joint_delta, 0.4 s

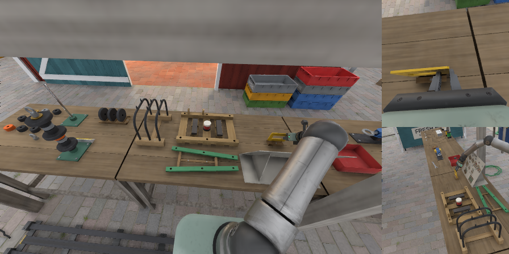R joints 40 62 -7 69 59 35 93, 641 -450 897, 59 0 -81, 0 -100 -1, 19. Torso joints 586. Base. Camera 13 156 1599, 70 6 -72, 8 -100 0

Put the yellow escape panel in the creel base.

R449448507550509466530481
